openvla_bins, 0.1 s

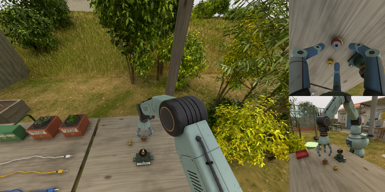R -3 281 765, 0 81 59, 13 59 -80, 71, tips 0 -44 147, 38 22 146, -37 22 146. Base. Camera 1576, 0 -81 -59

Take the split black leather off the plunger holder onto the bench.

128 123 111 128 124 126 129 128 128 128 128 128 128 128 128 128 128 128 128
